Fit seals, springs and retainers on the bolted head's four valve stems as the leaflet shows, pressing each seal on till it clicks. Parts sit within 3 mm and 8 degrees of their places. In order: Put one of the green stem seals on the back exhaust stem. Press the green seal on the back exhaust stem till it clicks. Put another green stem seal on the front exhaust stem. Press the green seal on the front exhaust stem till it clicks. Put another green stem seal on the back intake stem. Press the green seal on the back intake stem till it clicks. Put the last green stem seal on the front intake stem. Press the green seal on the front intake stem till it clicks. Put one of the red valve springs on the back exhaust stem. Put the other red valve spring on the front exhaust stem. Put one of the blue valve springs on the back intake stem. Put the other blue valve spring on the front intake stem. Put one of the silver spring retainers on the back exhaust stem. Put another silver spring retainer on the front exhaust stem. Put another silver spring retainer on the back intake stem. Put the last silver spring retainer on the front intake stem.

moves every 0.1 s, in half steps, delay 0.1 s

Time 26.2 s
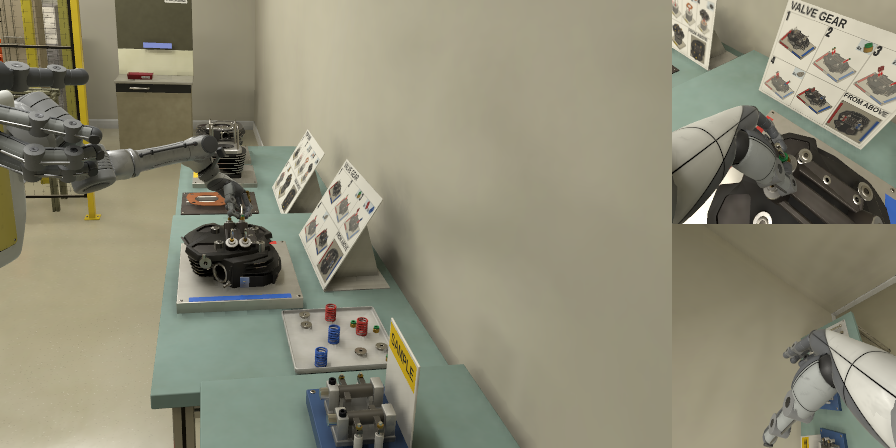C520 R438528406591505540535540415104t509490633i525612635m507613635r489613631e353549337 L439658690537575445450466420007t517465622i520432623m507453571r489455563e356608625

L496488505t500498500i499501500m500500506r500501506
L497486507t501496500i500505500
L496488505t500496499i500503499r500501502
L497492502t500499500i500501500
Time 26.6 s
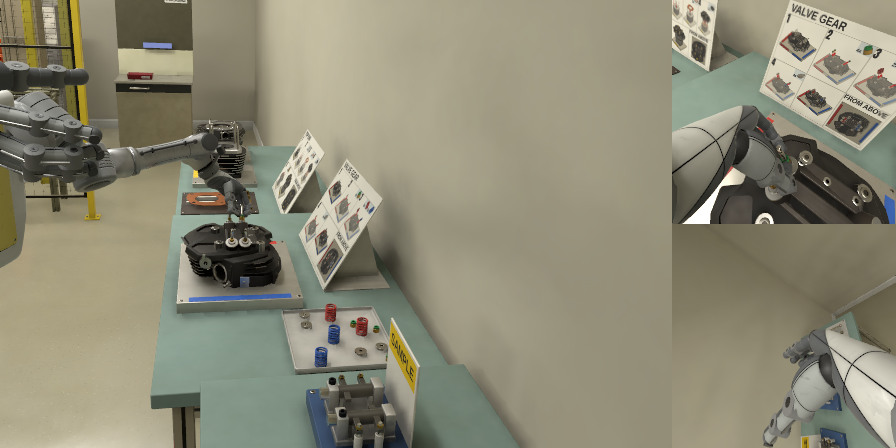C520 R438528406591505540535540415104t509490633i525612635m507613635r489613631e353549337 L439657691537575445450465420005t517464622i519434624m507453579r489456571e357607626

Li499500500
Lt501494498i501506498m500500499r500500499
L498500497t500499500i500501500m499500500r500500501
L498504494t500498500i500502500r500499500
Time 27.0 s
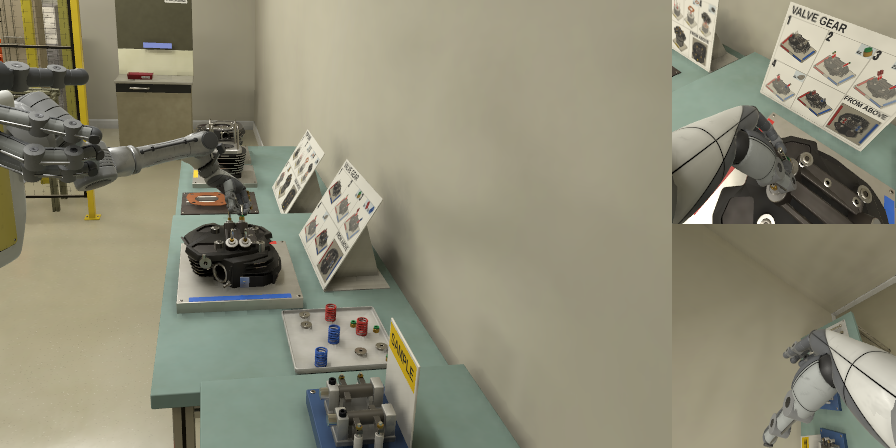C520 R438528406591505540535540415104t509490633i525612635m507613635r489613631e353549337 L439656691537575445450465420001t518462622i519436623m507453580r489457571e357606626

L500508493t500495499i501505498m500500498r500499497
L499514491t500493498i501507497m500500496r500500497
L499520488t500493498r500500497
L501522487t500495499m500500497r500500497
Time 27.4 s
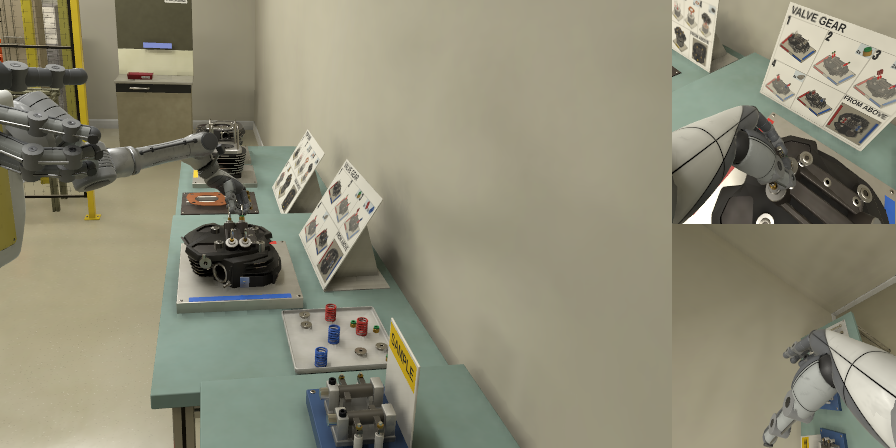C520 R437528406591505540535540415104t509490633i525612635m507613635r489613631e353549337 L439657691537575445450466420000t518458620i520439621m507453577r489456569e357607626

L500526486t500491498i501508497m500500497r500500497
Lt501489498i502511496m500500497r500500497
Lt501489498m500500497r500499497
Lt501489498m500500497r500499497
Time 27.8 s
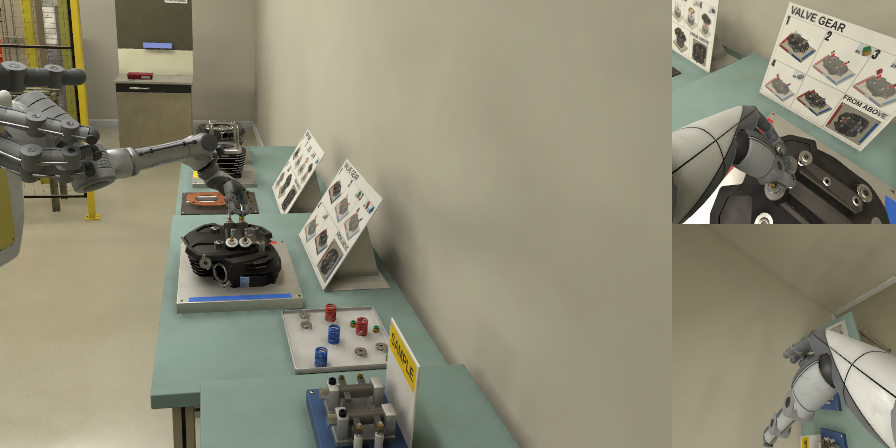C520 R437528405591505540535540416104t509490633i525612635m507613635r489613631e353549337 L439657690537575445450467420000t519458619i520439621m507453573r489456565e357608626

Lt500489498m500500497r500499497
Lt500492498i501509497
L500516493t500497499i500503499m500500501r500500501
L499508496t500501500i500500501m500500502
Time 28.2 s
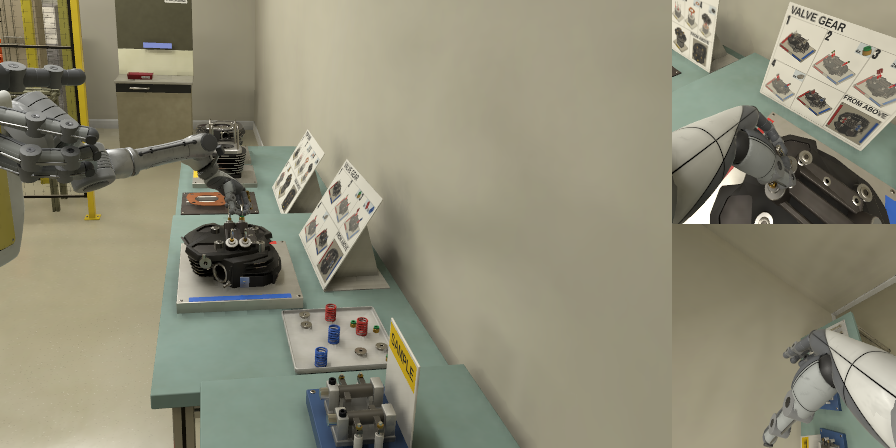C520 R437528405591505540535540416104t509490633i525612635m507613635r489613631e353549337 L439657690537575445450467420000t519458619i520439621m507453570r489455562e357608626

L497502500i500499500
L497494502t500501501
L496484508i500498501
L495476511t500502500i500497500
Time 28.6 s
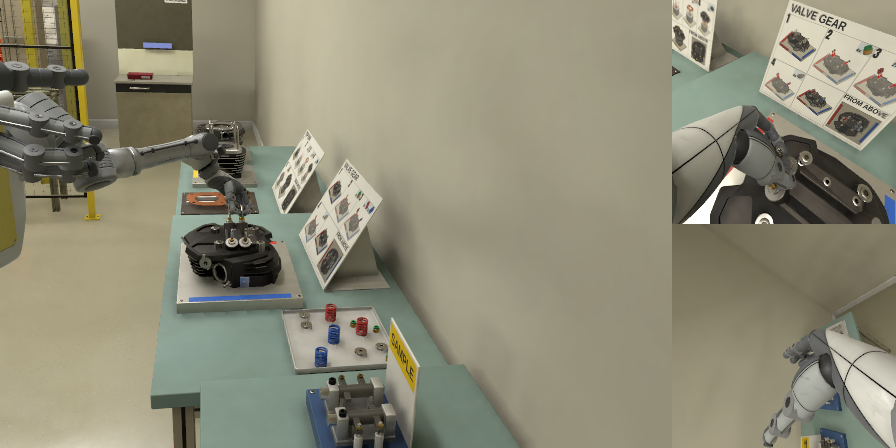C520 R438528406591505540535540415104t509490633i525612635m507613635r489613631e353549337 L439657691537575445450465420000t518460619i520438620m507453572r489455563e357607626

L494476509t500502499
L495482506
L496490505t499503501i499498501m500500503r500501503
Lt499504502i498497502m500500505r500501505
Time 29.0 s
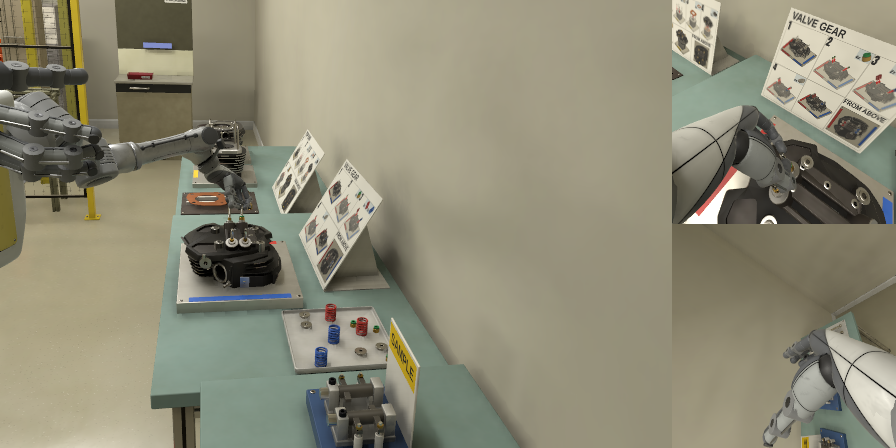C520 R438528406591505540535540415104t509490633i525612635m507613635r489613631e353549337 L439653693537575445450466420001t518462619i520436620m507453572r489455563e357605627

L499498498t499504503i498496503m500500506r500501506
Lt499504502m500500502
L497494500t499504501i499497501m500500502r500500503
L495482506t499507501i499494500m500500502
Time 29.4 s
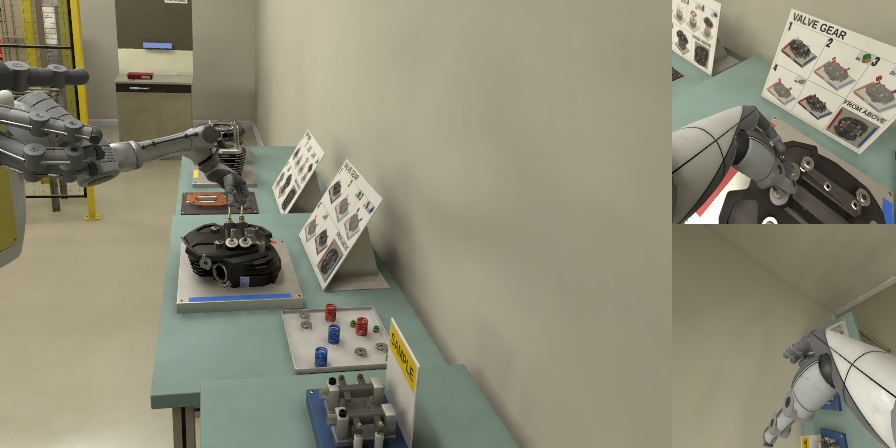C520 R438528406591505540535540415104t509490633i525612635m507613635r489613631e353549337 L439653693537575445450466420008t517466622i518431623m507453577r489456570e358604627

L496468512t499507500i499493500
L504454509t499505500m500500502
L519444499503498500500i500498500
L540454469506496501500
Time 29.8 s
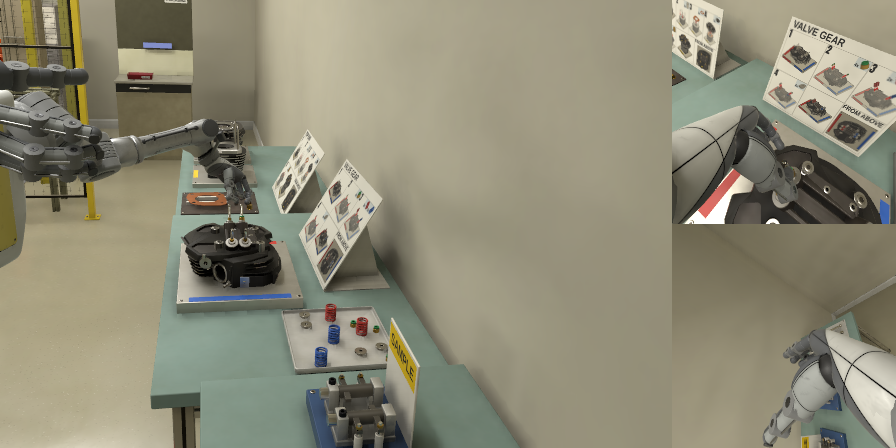C520 R438528406591505540535540415104t509490633i525612635m507613635r489613631e353549337 L439647695537575445450466420018t516473622i517424624m507453579r489456571e359601629

L559468438508496501500
L571484417510496503500
L575494409511494502500
L576504407511494502500
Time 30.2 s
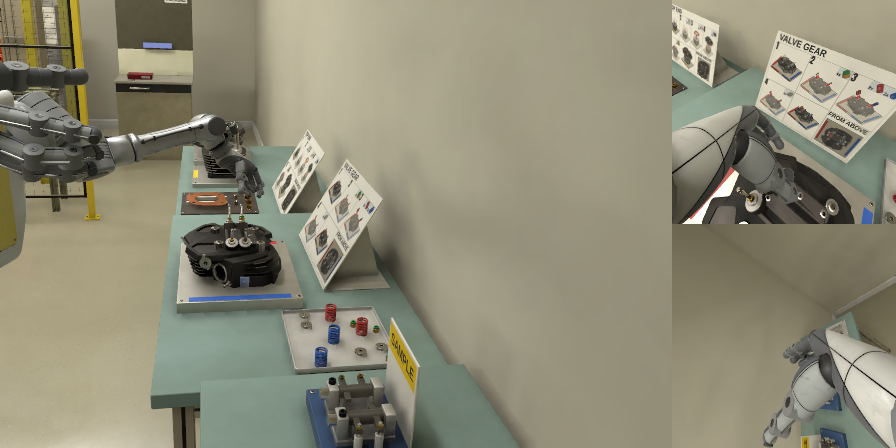C520 R438528406591505540535540415104t509490633i525612635m507613635r489613631e353549337 L450641685537579450453469417019t516474622i517424624m507453580r489456571e355602628

L575510405511494502500e509528489
L573512406511494502500
L573516406511494502500
L572518407511494502500
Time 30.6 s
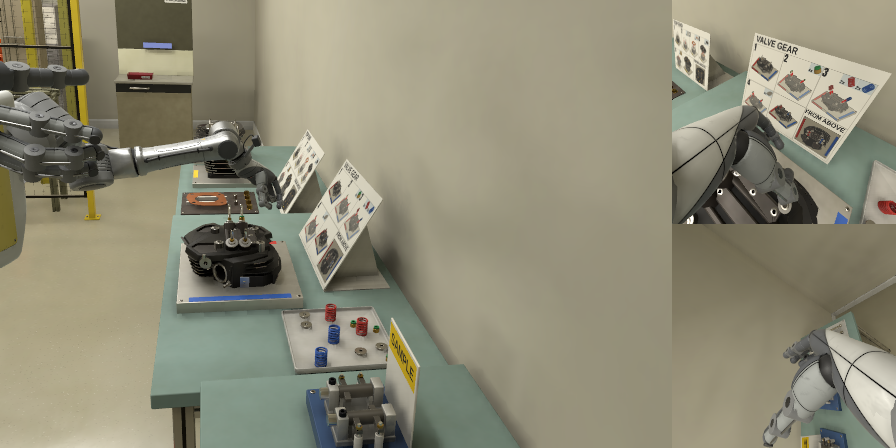C520 R438528406591505540535540415104t509490633i525612635m507613635r489613631e353549337 L466643666537583459458476412019t516474622i517424624m507453580r489456571e356608625

L572520407511494502500
L570524406511494502500
L570526406511494502500
L569528407511494502500
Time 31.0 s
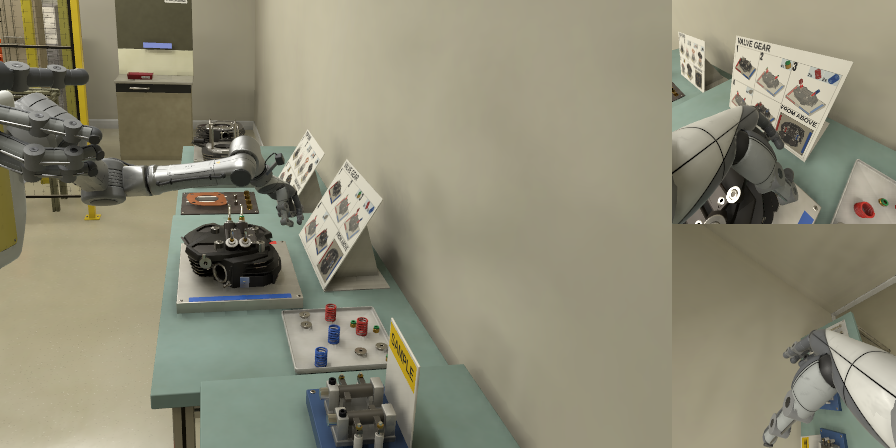C520 R438528406591505540535540415104t509490633i525612635m507613635r489613631e353549337 L481648648537587468463483409019t516474622i517424624m507453580r489456571e366616622

L568530410512494504500e574532472
L568532410512494504500e577530470
L568534410512496504500
L565538409511496502500
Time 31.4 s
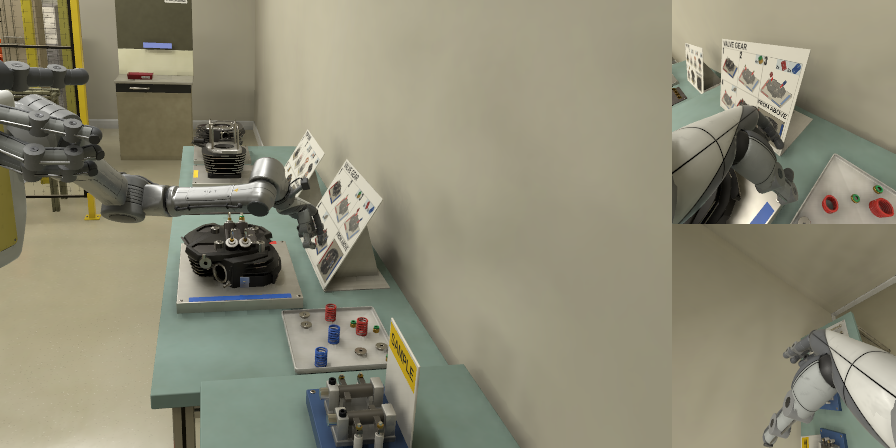C520 R438528406591505540535540415104t509490633i525612635m507613635r489613631e353548337 L496654629537590478468490406019t516474622i517424624m507453580r489456571e381624616

L565542409511494502500
L564548410511494502500e583534441
L562552414512494504500e579528439
L558560422510494503500
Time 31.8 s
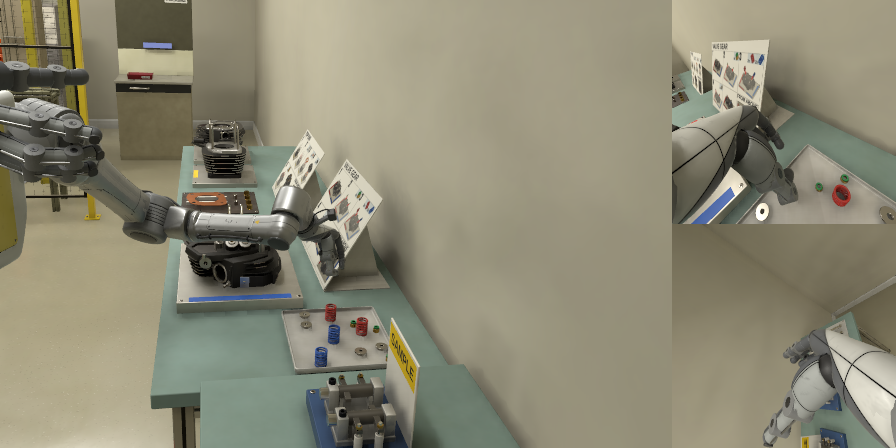C520 R438528406591505540535540415104t509490633i525612635m507613635r489613631e353549337 L510664611535593487472497404019t516474622i517424624m507453580r489456571e397631605

L550564432508496501500
L532562452
L516552471
L504536488
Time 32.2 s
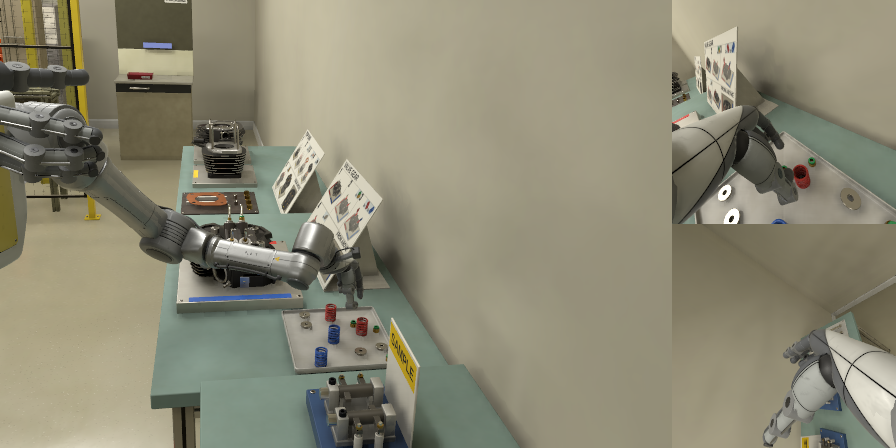C520 R438528406591505540535540415104t509490633i525612635m507613635r489613631e353548337 L521677598534594494475503403019t516474622i517424624m507453580r489456571e409637592

L498522497
hold
L498502501
hold
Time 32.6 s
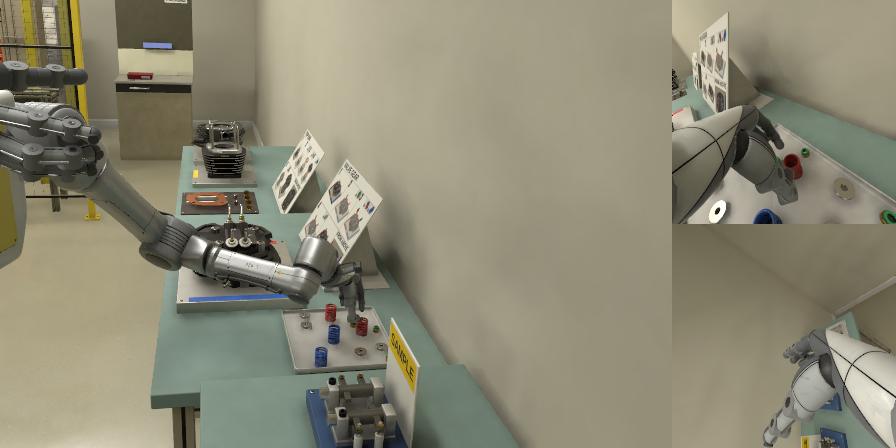C520 R438528406591505540535540415104t509490633i525612635m507613635r489613631e353548337 L522683596534594494475503403019t516474622i517424624m507453580r489456571e410639590

hold
hold
L502506499
L506514498
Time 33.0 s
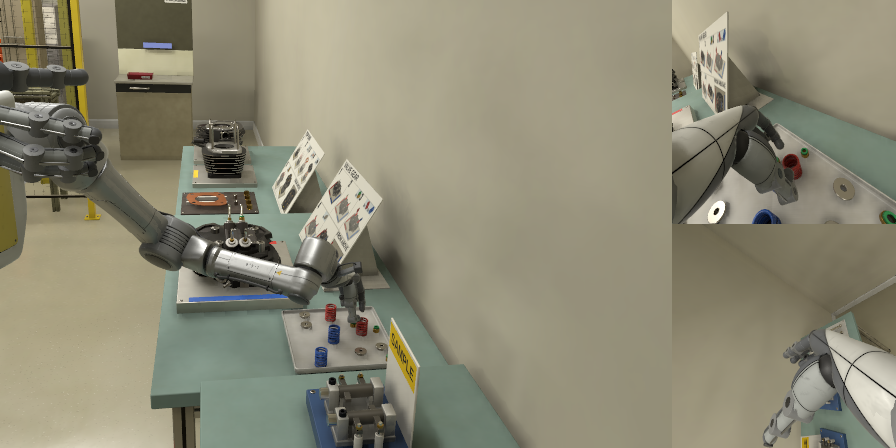C520 R438528406591505540535540415104t509490633i525612635m507613635r489613631e353548337 L522683596534594494475503403019t516474622i517424624m507453580r489456571e410639590

L508520497503498500500e515498490
L506520498
L502516499500500500500
L497510500
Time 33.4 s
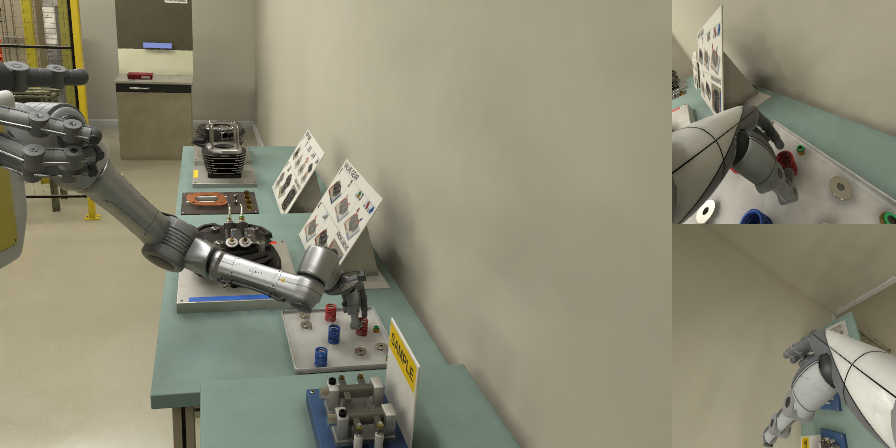C520 R438528406591505540535540415104t509490633i525612635m507613635r489613631e353548337 L524687596534594495475504403019t516474622i517424624m507453580r489456571e412638588

hold
hold
Lt500498500i500502500
Lt501495500i501505500
hold
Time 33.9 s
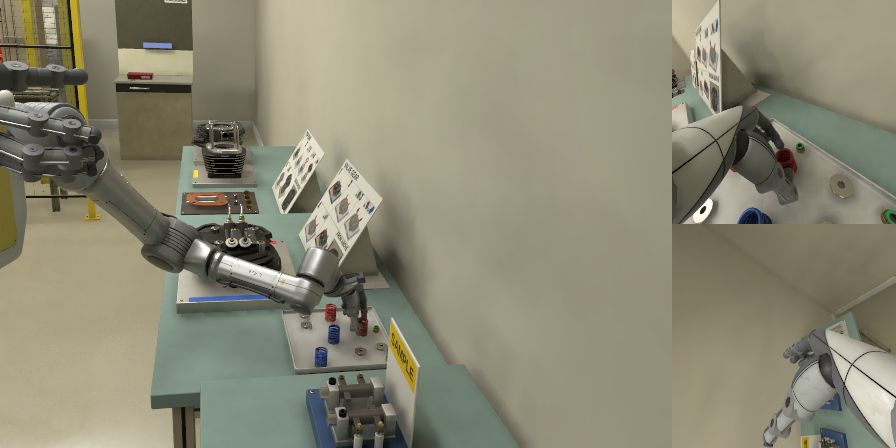C520 R438528406591505540535540415104t509490633i525612635m507613635r489613631e353548337 L523688596534594494475503403019t516474622i517425624m507453580r489456571e412639588

Lt501495500i501505500
Lt500499500i500501500
Lt500497499i500503498m500500499r500500499
Lt500495499i500506498m500500496r500500497
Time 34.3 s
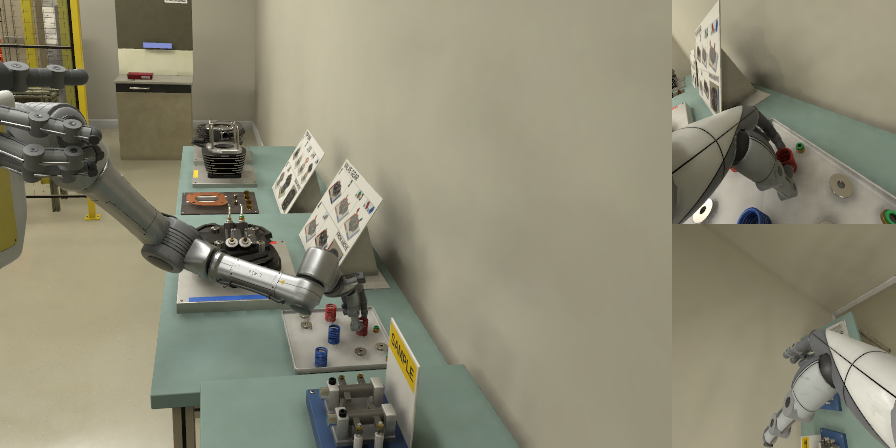C520 R438528406591505540535540415104t509490633i525612635m507613635r489613631e353548337 L523688596534594494475503403013t516470622i518428624m507453580r489456571e412639588

Lt500495499
Lt500495499m500500496r500500497
Lt500495499m500500497r500500497
Lm500500497r500500497
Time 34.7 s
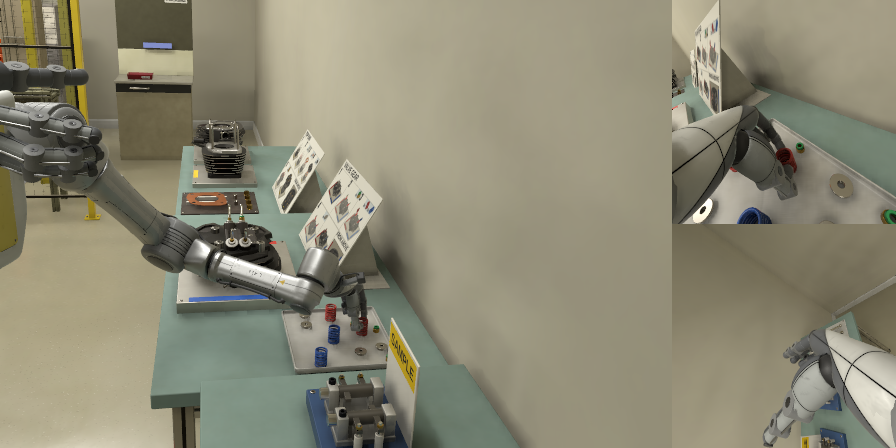C520 R438528406591505540535540415104t509490633i525612635m507613635r489613631e353548337 L523688596534594494475503403012t516469622i518429624m507453576r489456568e412639588

L497496500t500495499m500500497r500500497
L497484500
L497468500t500495499m500500497r500499497
L486452498
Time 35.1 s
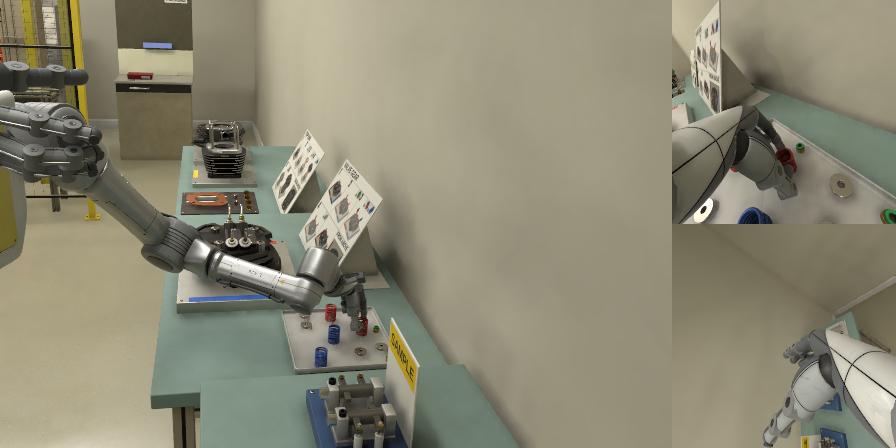C520 R438528406591505540535540415104t509490633i525612635m507613635r489613631e353548337 L523687596534594494475503403012t516469622i518429624m507453572r489456564e412639588

L468442493
L440444489t500495499m500499498r500499498
L418456482e442506529
L403480478e427512525
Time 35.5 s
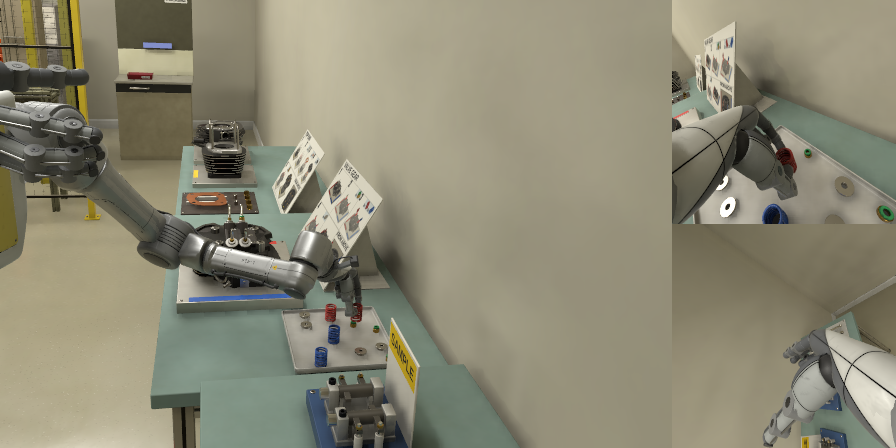C520 R438528406591505540535540415104t509490633i525612635m507613635r489613631e353548337 L517677595534594494475503403012t516469622i518429624m507453570r489455562e407639592

L403504478e424516515
L418532482e431520503
L441550486e448518495
L467554492t500495498m500499500
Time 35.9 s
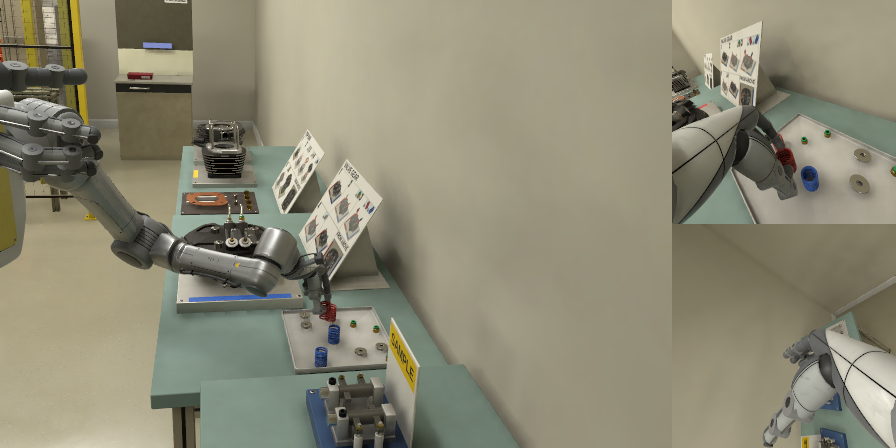C520 R437528406591505540535540415104t509490633i525612635m507613635r489613631e353548337 L499677591534594494475503403013t516469622i518429624m507452569r489454561e391642595

L488546496
L497530500t500495499
L498516501t500495499i501506498
L497506500
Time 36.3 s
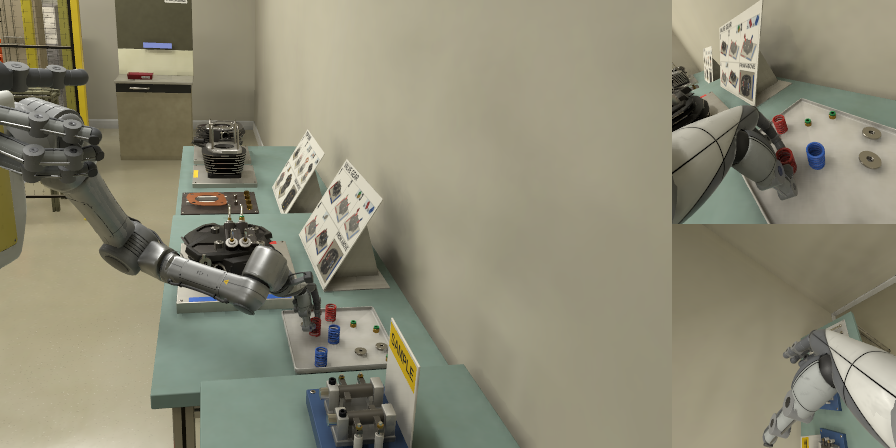C520 R438528406591505540535540415104t509490633i525612635m507613635r489613631e353549337 L495687590534594494475503403013t516469622i518429624m507451568r489454561e387644593

Lt500495499
Lt500495499
Lt500495499
Lt500495498
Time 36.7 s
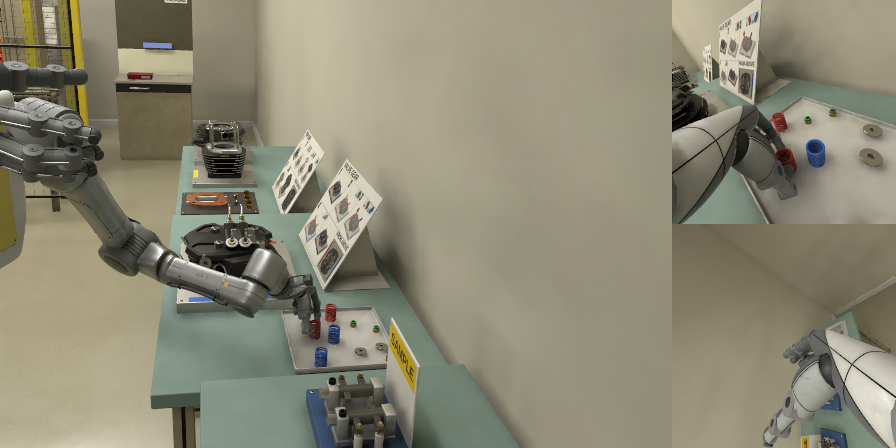C520 R438528406591505540535540415104t509490633i525612635m507613635r489613631e353548337 L495688590534594494475503403013t516469622i518430624m507451569r489454561e387644593

Lt500494498
Lt500496499i501504499
Lt500499500i500501499
Lt500501500i500499500
